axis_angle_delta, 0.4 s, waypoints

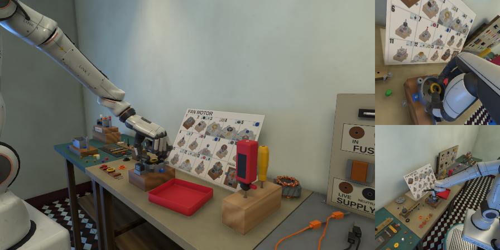R 550 -49 81, 2 -3 -100, 54 -84 4, 14, tips 24 41 155, 25 89 157, 9 62 94, -14 59 84, -31 58 76. Base. Camera -56 -627 366, 81 56 -17, 57 -82 -1

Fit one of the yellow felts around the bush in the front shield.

position: -0.1 0.0 -0.6; rotation: 0.48 0.87 0.03 0.2; gripper: 0.0; thumb: 0.1 0.4 -0.1; index: 0.1 -0.4 -0.2; middle: 0.0 0.0 0.0; ring: 0.0 -0.1 0.0; little: 0.1 0.0 0.0
base: 0.0 0.1 0.0
